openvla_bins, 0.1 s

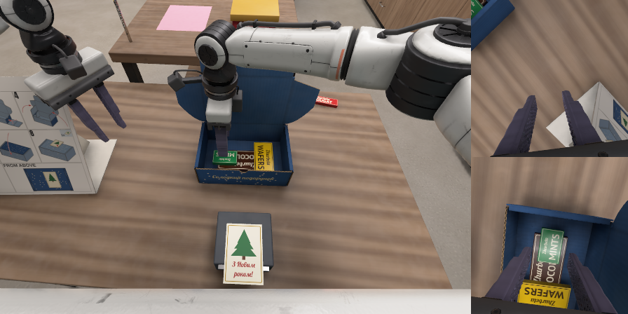R -31 -39 582, 0 57 82, 4 -82 57, 57. L -295 -66 524, 5 58 81, -57 68 -46, 40. Base. Head 0 55. Camera 552, 0 -57 -82

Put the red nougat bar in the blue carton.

134 131 118 132 119 115 193 133 123 127 131 144 146 80 128 128 128 128 128
